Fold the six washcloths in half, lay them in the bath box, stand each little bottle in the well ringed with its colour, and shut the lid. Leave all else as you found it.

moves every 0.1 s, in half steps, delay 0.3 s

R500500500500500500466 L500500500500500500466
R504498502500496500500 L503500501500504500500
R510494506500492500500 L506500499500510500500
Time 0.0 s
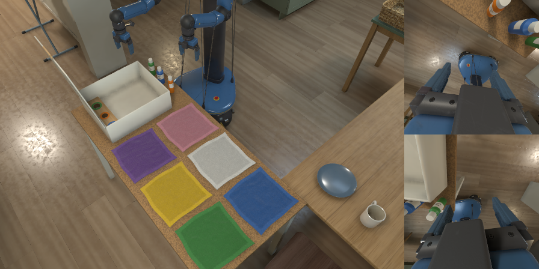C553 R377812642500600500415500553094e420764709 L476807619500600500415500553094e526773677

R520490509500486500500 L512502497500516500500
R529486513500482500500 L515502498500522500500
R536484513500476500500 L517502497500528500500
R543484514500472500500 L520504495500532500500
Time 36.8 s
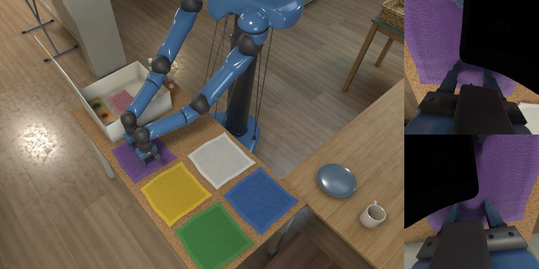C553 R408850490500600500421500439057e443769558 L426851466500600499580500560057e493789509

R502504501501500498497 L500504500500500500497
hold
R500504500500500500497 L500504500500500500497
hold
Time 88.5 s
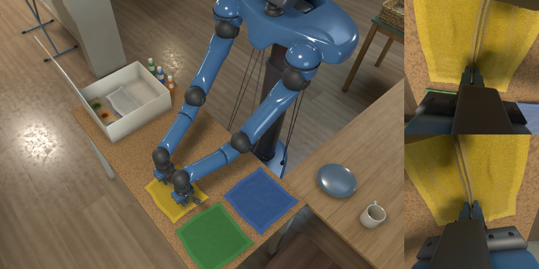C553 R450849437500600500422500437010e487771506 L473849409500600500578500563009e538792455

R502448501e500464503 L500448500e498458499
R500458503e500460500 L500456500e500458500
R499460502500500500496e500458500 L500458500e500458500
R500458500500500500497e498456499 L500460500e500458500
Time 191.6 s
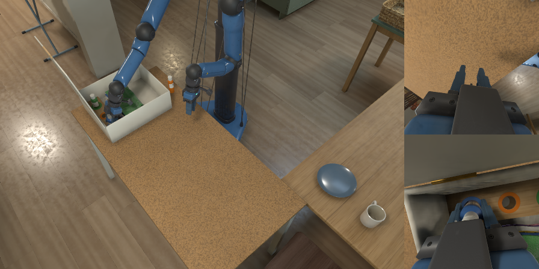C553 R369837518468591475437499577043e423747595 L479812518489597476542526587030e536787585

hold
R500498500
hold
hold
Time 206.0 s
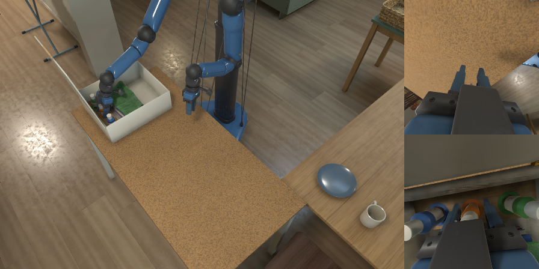C553 R354837536468591475437499577054e421761611 L479812517489597476542526587030e536787585

R502450501e502464504 L502452501e497460497
R502454501e502464504 L500454500e497460497
R500462500e502462501 L500460500e498460499
R500464500e500462500 L500464500e500462500
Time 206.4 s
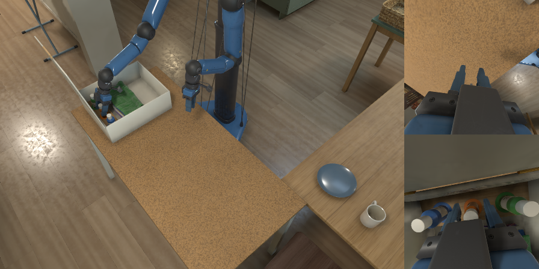C553 R354831536468591475437499577054e421756612 L479806517489597476542526587030e535781585

R500462500e500462500 L500462500e500462500
R500462500e500462500 L500462500e500460500
R500462500e500462500 L500462500e500460500
R500466500e500460500 L500466500e503460503
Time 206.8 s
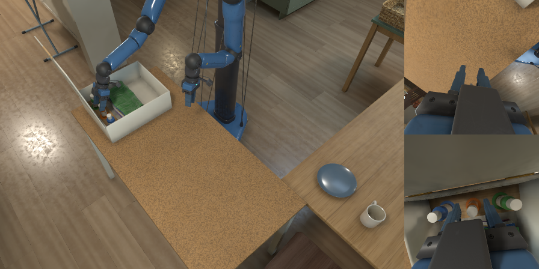C553 R354821536468591475437499577054e421747612 L479796518489597476542526587030e535772585

R502478501e497460497 L500478500e505464504
hold
hold
hold
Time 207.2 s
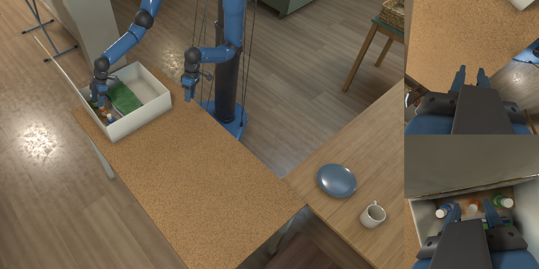C553 R354812536468591475437500577054e421738612 L479787517489597476542526587030e535763585

hold
hold
R503482503496504499500
R505462507493510499500
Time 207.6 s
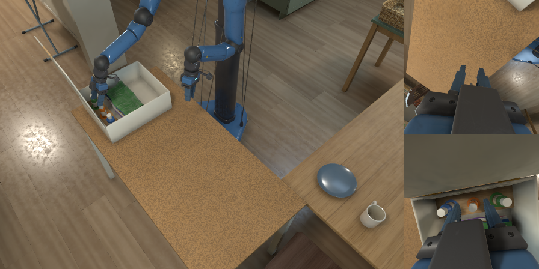C553 R355811537469591475437499577054e421736612 L479787517489597476542526587030e536761585

R509446511491516498500
R511432512488522498500
R511418512485526496500
R511408512483530496500
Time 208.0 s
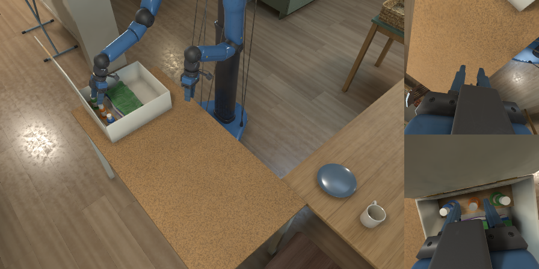C553 R355807537468591473439502579054e423739614 L479787517489597476542526587030e536761585

R508406506483532496500
R503410503484530494500
R500412500484530494500
R497414500482530493500
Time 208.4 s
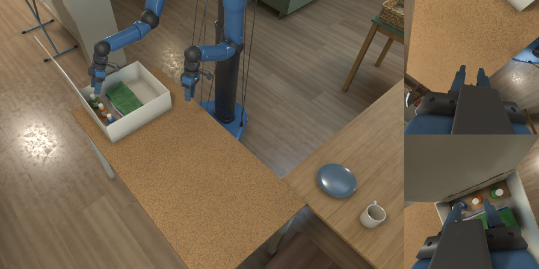C553 R357790540465589470456513589054e428745620 L479786517489597476542526587030e536761585

R496416499482530493500
R496418499484530491500
R496420499484530491500
R494420498481530492500
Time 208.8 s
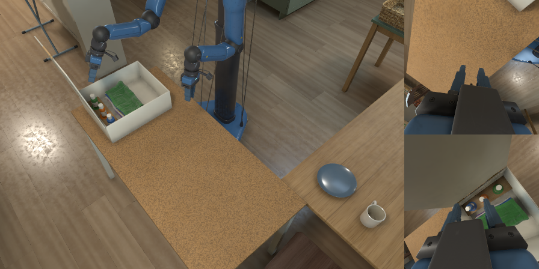C553 R358770540461586467478526594054e428744619 L479786517489597476542526587030e536761585

R494424498481530492500
R493424499484530491500
R493424499484530491500
R491422498482530493500
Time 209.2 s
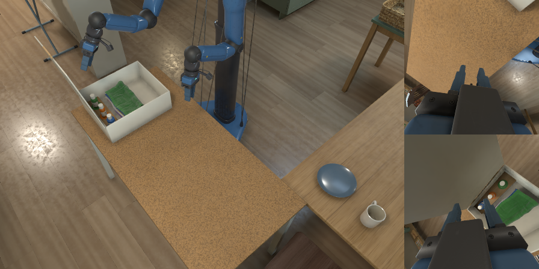C553 R357752540459584465502540592054e425741616 L479786517489597476542526587030e536761585

R488418495484528491500
R487416491485528487500
R480418486485530487500
R474422481485530487500
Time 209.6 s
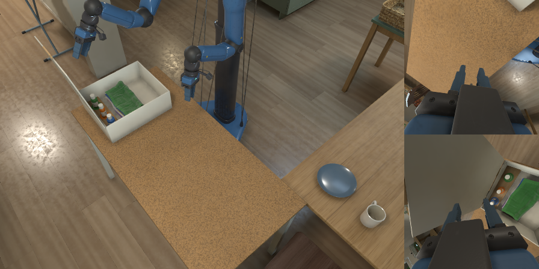C553 R355735540456582463526551582054e421735611 L479786517489597476542526587030e536761585

R470432477483528486500
R466446472483524486500
R462466465485512484500
R458480459484502481500
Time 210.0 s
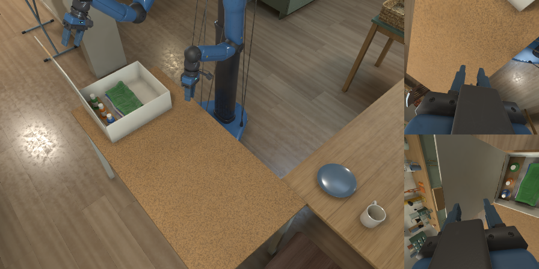C553 R351717537455582464548556567054e414723604 L479786517489597476542526587030e536761585

R463490463487498484500
R472494471491498489500
R486498483495498493500
R498500496498498499500
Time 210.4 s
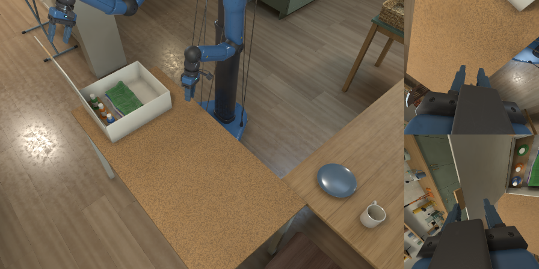C553 R344709530460583460561556555054e406710600 L479786517489597476542526587030e536761585

hold
R502498501 L502498501
R500500500
R497504497
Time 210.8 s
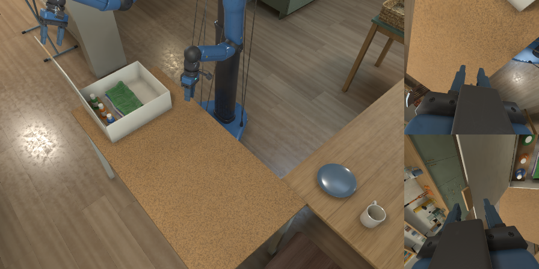C553 R338708525467583455565554553054e403704599 L479786517489597476542526587030e536761585

R495510493
R492514491
R492520488
R490522487
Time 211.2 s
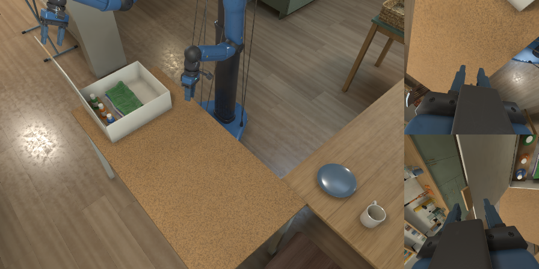C553 R339709525467583455565555553054e403705600 L479786517489597476542526587030e536761585

R489524485
R489524485
R492522488
R492516491
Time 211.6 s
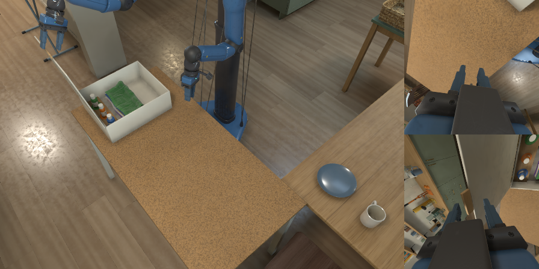C553 R337713522467583455565555553054e403704599 L479786517489597476542526587030e536761585

R495510493
R502504501
R508500506
R512500510
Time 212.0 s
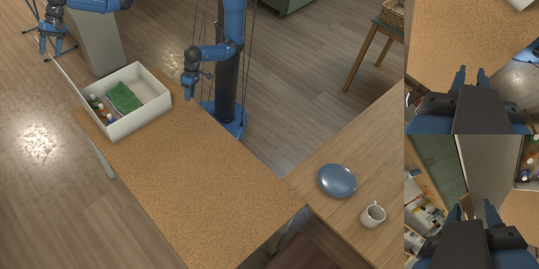C553 R334718519467583455565555553054e403703599 L479786517489597476542526587030e536761585

R515500513501500498500
R518498516
R521498515501500498500
R523500517
